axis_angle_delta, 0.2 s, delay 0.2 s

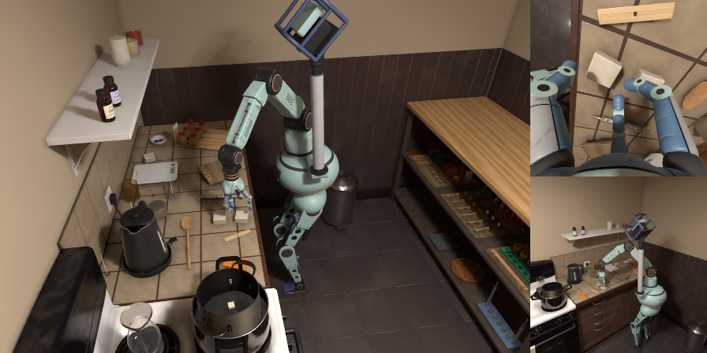R 336 422 989, 1 1 -100, 98 -19 1, 54, tips 0 -70 148, 15 9 147, -15 9 147. Base. Camera 328 1704 2034, -8 -81 -57, -99 11 -2

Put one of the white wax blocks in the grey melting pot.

position: 0.0 -0.1 -0.3; rotation: 0.00 0.00 1.00 0.2; gripper: 5.5; thumb: 0.0 -0.2 -0.1; index: 0.0 0.0 0.0; middle: 0.0 0.0 0.0
base: 0.0 0.0 0.0
